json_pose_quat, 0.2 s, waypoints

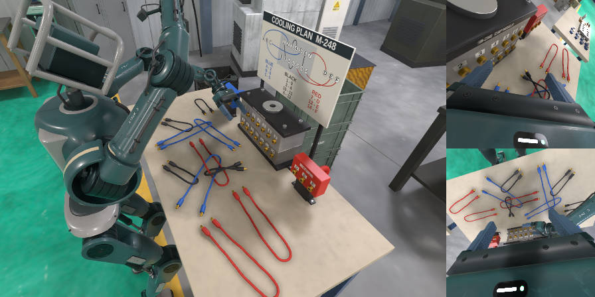R 347 64 486, 0 0 -100, 0 100 0, 110. L 589 68 193, 26 -80 -54, -86 -45 25, 110. Base. Camera 138 -728 808, 32 67 -67, 90 -43 1
{"right": {"position": [0.347, 0.064, 0.486], "rotation": [0.000, 0.000, -1.000, 0.000], "gripper": 0.110}, "left": {"position": [0.589, 0.068, 0.193], "rotation": [0.338, 0.780, -0.400, 0.342], "gripper": 0.110}, "base": [0.000, 0.000, 0.000]}

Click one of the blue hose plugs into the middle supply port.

{"left": {"position": [0.585, 0.085, 0.166], "rotation": [0.265, 0.777, -0.490, 0.294]}}
